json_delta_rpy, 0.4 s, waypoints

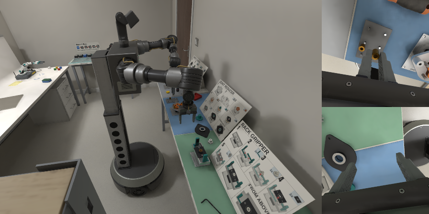R 421 -294 117, 0 0 -100, -100 -3 0, 81. L 411 170 92, 0 0 -100, 14 -99 0, 15. Base. Camera 167 -1154 818, 8 83 -55, 99 -12 -4

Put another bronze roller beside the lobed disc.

{"right": {"position": {"x": 0.1, "y": -0.9, "z": -0.2}}, "left": {"position": {"x": -20.2, "y": -117.2, "z": 19.7}, "rotation": {"roll": 0.2, "pitch": 0.3, "yaw": -0.1}, "grip": 0.00}}
